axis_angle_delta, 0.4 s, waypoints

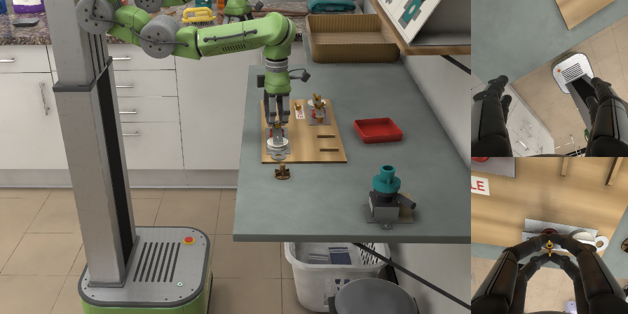R 479 -237 61, 0 0 -100, 21 -98 0, 0, tips 18 -7 146, 18 7 146, -18 6 146, -18 -6 146. L 362 145 167, 0 -2 -100, -52 -85 2, 126, tips 18 74 147, 18 -74 147, -18 -74 147, -18 74 147. Base. Camera 458 -1664 726, -6 88 -48, 100 5 -3

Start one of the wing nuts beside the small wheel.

right position: 0.1 0.2 -0.2; rotation: 0.00 0.00 -1.00 51.4; thumb: 0.0 0.6 -0.2; index: 0.1 -0.8 -0.3; middle: 0.1 -0.6 -0.3; ring: 0.1 0.5 -0.2
left position: 0.0 0.0 0.0
base: 0.0 0.0 0.0
